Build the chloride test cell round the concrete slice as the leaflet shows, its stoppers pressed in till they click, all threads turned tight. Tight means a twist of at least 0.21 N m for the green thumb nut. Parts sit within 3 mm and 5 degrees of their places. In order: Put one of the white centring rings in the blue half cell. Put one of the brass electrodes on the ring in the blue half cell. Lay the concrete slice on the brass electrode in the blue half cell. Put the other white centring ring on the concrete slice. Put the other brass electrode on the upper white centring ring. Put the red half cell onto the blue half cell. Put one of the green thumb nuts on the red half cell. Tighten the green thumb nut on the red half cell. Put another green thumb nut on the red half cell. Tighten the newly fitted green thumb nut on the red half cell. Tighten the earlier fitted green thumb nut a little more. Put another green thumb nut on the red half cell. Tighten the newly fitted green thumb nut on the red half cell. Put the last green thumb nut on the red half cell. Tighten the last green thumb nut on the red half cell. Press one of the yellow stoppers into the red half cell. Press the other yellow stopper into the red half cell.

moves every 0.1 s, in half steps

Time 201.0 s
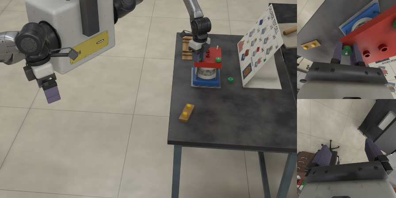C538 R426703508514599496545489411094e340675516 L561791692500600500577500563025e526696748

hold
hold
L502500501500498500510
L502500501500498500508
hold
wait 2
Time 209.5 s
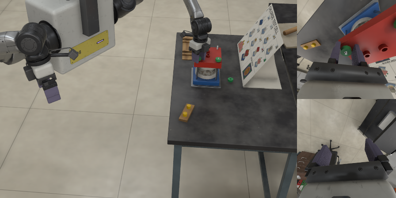C538 R426703509514599496545489411094e340675516 L561791692500600500577500563033e526697748

L500500500500474500500
L500500500500448500500e494508506
L500500500500420500500
L498500499500400500500
L500500500500392500500
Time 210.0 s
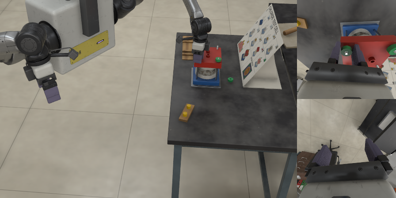C538 R426703509514599496545489411094e340675516 L561791692500600500521500598033e526698749

L500500500500390500500
L500500500500390500500
L500500500500390500500
L500500500500388500500
L500500500500388500500
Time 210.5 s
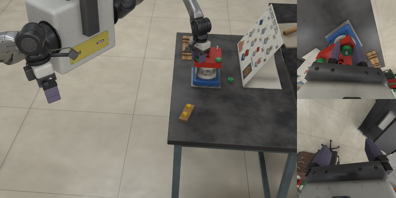C538 R426703509514599496545489411094e340675516 L561791692500600500427500568033e526698749

L500500500500390500500
L500500500500390500500e494508506
L500500500500388500500
L500500500500388500500
L500500500500390500500
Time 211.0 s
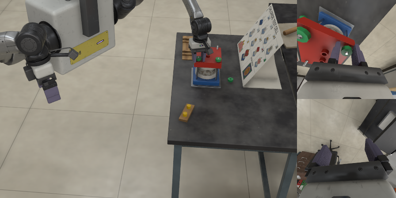C538 R426703509514599496545490411094e340675516 L561791692500600500404500471033e525699749

L500500500500390500500
L500500500500390500500
L500500500500390500500
L500500500500390500500
L500500500500388500500
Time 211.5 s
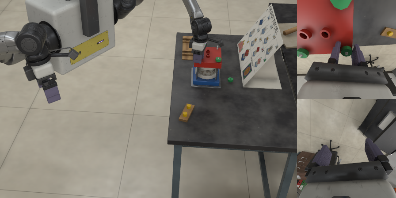C538 R426703509514599496545489411094e340675516 L561791692500600500476500403033e525699749

L500500500500388500500e494508506
L500500500500390500500
L500500500500390500500
L500500500500390500500
L500500500500390500500
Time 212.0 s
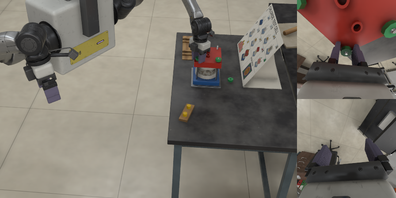C538 R426703509514599496545489411094e340675516 L561791692500600500571500430033e525700750

L500500500500392500500
L500500500500410500500
L500500500500432500500
L500500500500462500500
hold
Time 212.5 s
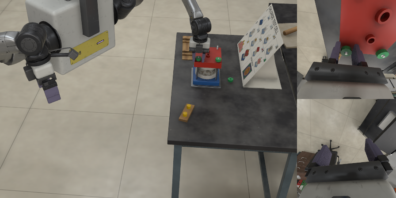C538 R426703509514599496545489411094e340675516 L561791692500600500599500485033e525700750

hold
L500500500500500500483
hold
hold
hold
hold
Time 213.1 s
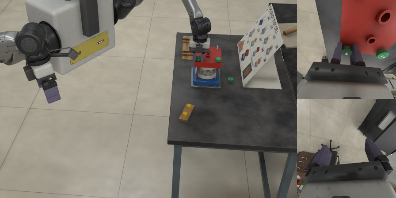C538 R426703509514599496545490411094e340675516 L561791692500600500599500485025e525700750

hold
L500500500500506500500
L500500500500530500500
L500500500500560500500
L500500500500586500500
L500500500500602500500e500504500
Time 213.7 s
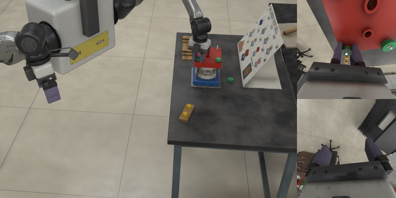C538 R426703509514599496545489411094e340675516 L561791692500600500585500447025e525699750

L500500500500608500500
L500500500500610500500
L500500500500612500500
L500500500500612500500
L500500500500612500500
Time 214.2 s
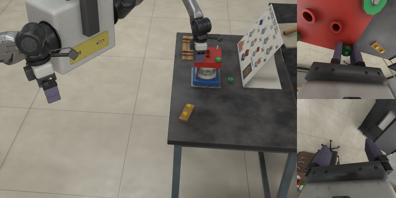C538 R426703509514599496545489411094e340675516 L561791692500600500498500400025e525699750

L500500500500610500500
L500500500500610500500e499502502
L502500501500612500500
L502500501500612500500
L502500501500612500500
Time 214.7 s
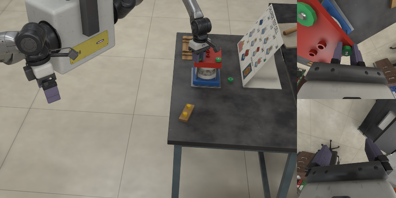C538 R426703508514599496545489411094e340675516 L561791692500600500413500451025e525699749

L502500501498612499500
L502500501498612499500
L502500501500612500500
L502500501500610500500e500502500
L502500501500610500500
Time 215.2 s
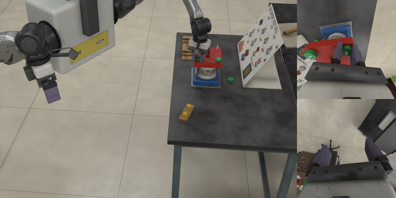C538 R426703508514599496545489411094e340675516 L561791692500600500413500550025e526698749

L502500501500610500500
L502502501500598500500
L500502500500580500500
L498502499500548500500
hold
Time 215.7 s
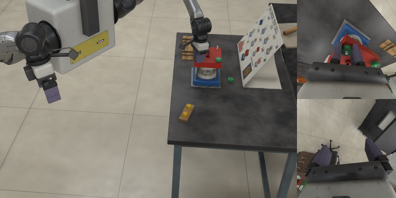C538 R426703509514599496545489411094e340675516 L561791692500600500471500596027e526697749

hold
hold
L498500499500502500510
L498500499500502500509
hold
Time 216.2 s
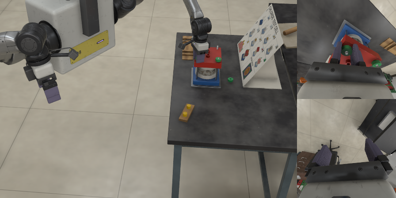C538 R426703509514599496545490411094e340675516 L561791692500600500473500596032e526697749

hold
hold
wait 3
L500488500
L500472500500500500509
L502446501e475486515
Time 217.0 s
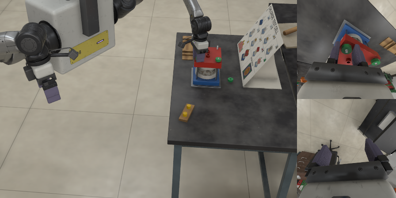C538 R426703508514599496545489411094e340675516 L561788692500600500473500596036e525696749

L506426501500498500500e468480518
L520424505500492500500
L538434507500484500500
L562456509499474502500
L579478512500466500500
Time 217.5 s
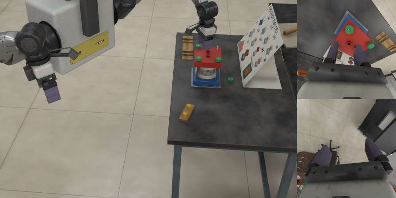C538 R426703509514599496545489411094e340675516 L569771694500600500462500592045e521693752

L583496513500464500500
L580510511500464500500
L573522511500462500500
L567530510501462498500
L559542510501464498500
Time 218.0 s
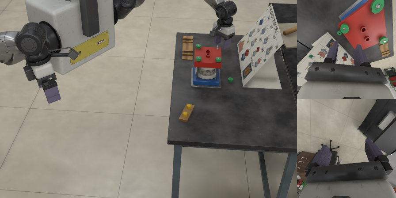C538 R426703509514599496545489411094e340675516 L590774697500600500432500574045e530702746

L551552508500464500500
L543560507500462500500
L536568506501462498500
L527578505501464498500
L521584503501464498500
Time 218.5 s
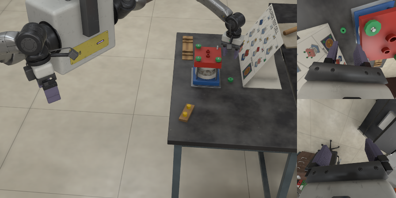C538 R426703509514599496545489411094e340675516 L601791699500600500411500546045e538712739

L519582504501466498500
L517572503500470500500
L512554503500478500500
L507532500501486498500
L503514499
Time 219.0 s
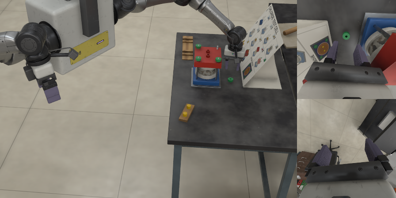C538 R426703508514599496545489411094e340675516 L605808699500600500403500523045e542721733

L502504501500498500500
hold
hold
L500512500
L500528500
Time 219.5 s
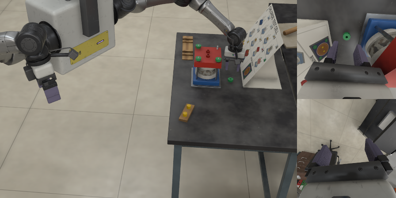C538 R426703509514599496545489411094e340675516 L605809699500600500402500522045e543722732

L500550500e509520482
L500564500e513528475
L500562500
L499552502
L499538502
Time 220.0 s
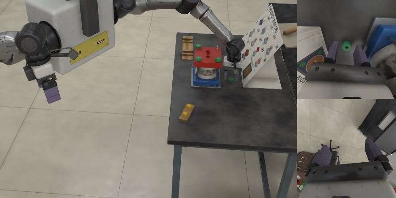C538 R426703508514599496545489411094e340675516 L605824700500600500403500522045e545730727

L500526500
L501514498
hold
hold
L499498502500498500472
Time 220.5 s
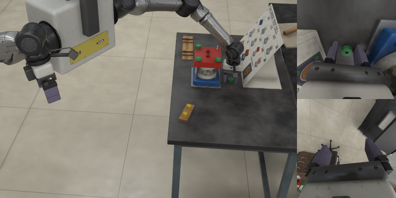C538 R426703509514599496545490411094e340675516 L605827699500600500402500522045e545732725

hold
L500500500500500500500
hold
hold
hold
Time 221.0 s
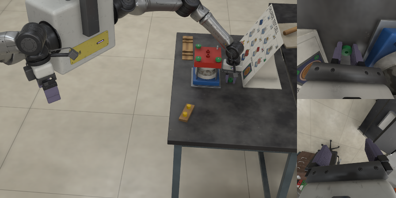C538 R426703509514599496545489411094e340675516 L605827699500600500402500522025e545732725

hold
hold
L500486500
L500470500500498500500
L502448501500488500500
L502432501500478500500
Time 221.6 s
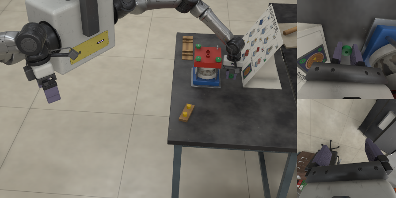C538 R426703509514599496545489411094e340675516 L605819699500600500401500516025e545728728

L502432501500470500500
L500444500500464500500
L498456499500462500500
L500460500500462500500
L500462500500462500500
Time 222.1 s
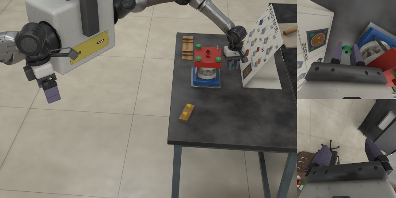C538 R426703508514599496545489411094e340675516 L605805700500600500402501482025e542720733

L500462500500460500500
L500462500499460502500
L500462500499462502500
L500464500500462500500
L500464500500462500500
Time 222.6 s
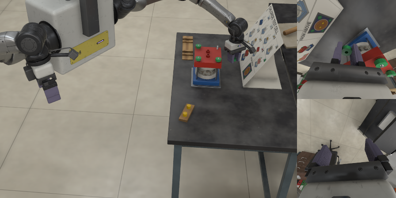C538 R426703509514599496545489411094e340675516 L605795700500600500415500447025e541716736

L499464502500462500500
L498466503500462500500
L497468505500462500500
L495470504500462500500
L494470506500462500500
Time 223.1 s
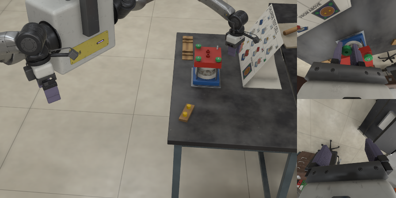C538 R426703509514599496545490411094e340675516 L604786700500600500439500421025e538712739

L493472508500462500500
L492474509500462500500
L489476510500462500500
L488478512500462500500
L488480512499462502500
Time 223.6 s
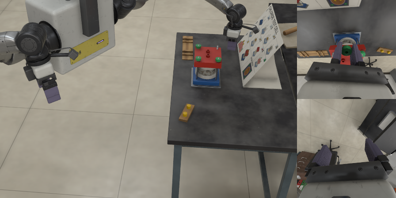C538 R426703509514599496545490411094e340675516 L602779703500600500472500404025e535707742

L489482514499462502500
L486484515500462500500
L484486519500460500500
L483488520500460500500
L480490521500462500500
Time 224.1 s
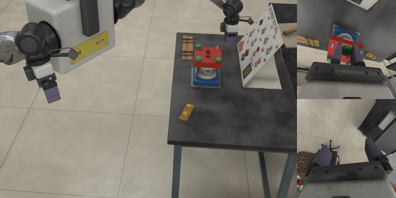C538 R426703509514599496545490411094e340675516 L598776707500600500505500400025e531702745

L479492523500462500500
L478494524500462500500
L476498525500462500500e476484516
L475504527500462500500
L475510527500462500500
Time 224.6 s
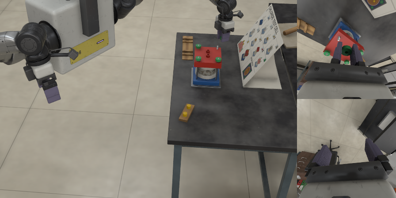C538 R426703509514599496545489411094e340675516 L591775715501600500544500410025e525697749

L476526528501466503500
L479538523499470502500
L487540513500480500500
L494534506
L500518500
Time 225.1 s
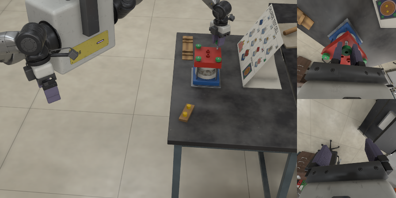C538 R426703509514599496545489411094e340675516 L588784719500600500560500420025e524696750

L500504500500500500500
hold
L500500500
hold
L500506500
L500512500
L500514500
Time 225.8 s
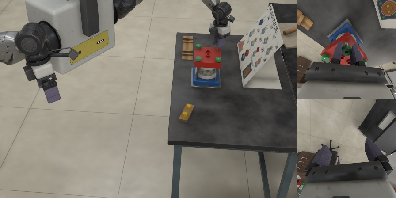C538 R426703509514599496545490411094e340675516 L588785719500600500560500420025e525697749

L500514500
hold
hold
hold
L500506500
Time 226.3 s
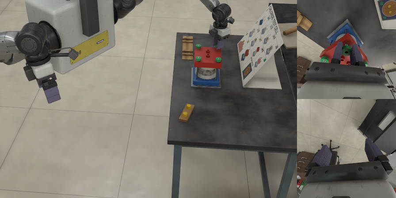C538 R426703509514599496545489411094e340675516 L588787719500600500560500420025e525698749

L500512500
L500514500
L500512500500504500500
L500508500500524500500
L500504500500550500500
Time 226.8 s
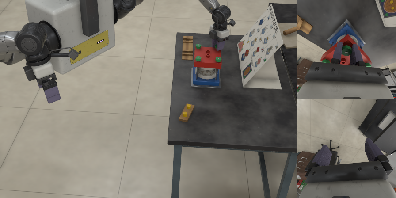C538 R426703509514599496545489411094e340675516 L588790719500600500549500413025e526698749

L500504500500578500500
L500504500500598500500
L500504500500608500500
L500504500500610500500e499506502
L500504500500610500500
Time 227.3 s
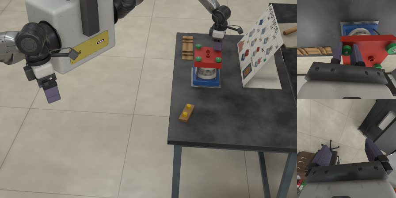C538 R426703509514599496545489411094e340675516 L588790719500600500460500408025e526699749

L500504500500610500500
L502504501500610500500
L502504501500610500500
L502504501500610500500
L502504501500608500500e499508502
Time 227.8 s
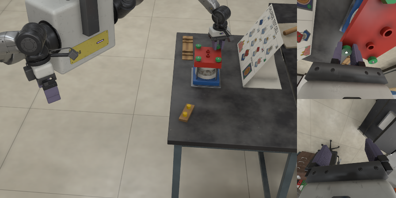C538 R426703509514599496545490411094e340675516 L587790719500600500401500486025e526699749

L502504501500608500500
L502504501500610500500
L502504501500610500500
L502504501500610500500
L502504501500610500500
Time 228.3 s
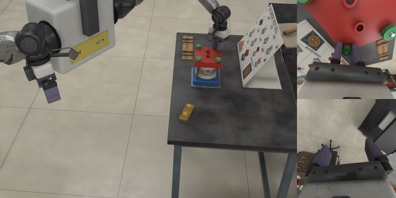C538 R426703509514599496545490411094e340675516 L587790719500600500436500577025e526699749

L502504501500610500500
L502504501500610500500e499508502
L502504501500606500500
L503504499500590500500
L503504499500566500500
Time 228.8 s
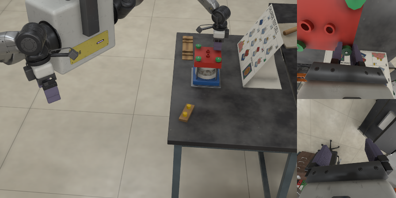C538 R426703509514599496545490411094e340675516 L587790719500600500521500598025e526700749

L503504499500538500500
hold
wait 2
L503504499500500500510
L503504499500500500508
hold
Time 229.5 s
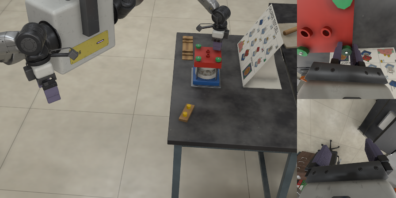C538 R426703509514599496545490411094e340675516 L587790719500600500532500595026e526700749

hold
hold
hold
L500500500500480500500
L500500500500446500500
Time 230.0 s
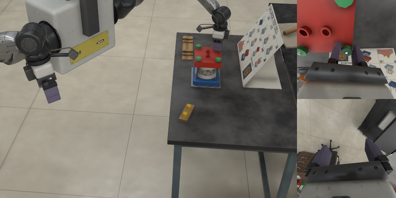C538 R426703509514599496545489411094e340675516 L588790719500600500526500596033e526700749

L500500500500418500500
L500500500500400500500
L500500500500392500500
L500500500500388500500e499504502
L500500500500388500500
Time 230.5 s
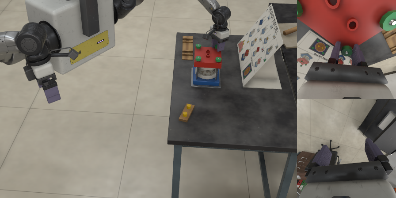C538 R426703509514599496545489411094e340675516 L588791719500600500439500580033e526700749

L500500500500390500500
L500500500500390500500
L500500500500388500500
L500500500500388500500
L500500500500390500500
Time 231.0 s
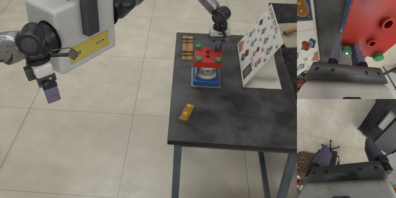C538 R426703509514599496545490411094e340675516 L588790719500600500401500488033e526699749

L500500500500390500500e496500502
L500500500500388500500
L500500500500388500500
L500500500500390500500
L500500500500390500500
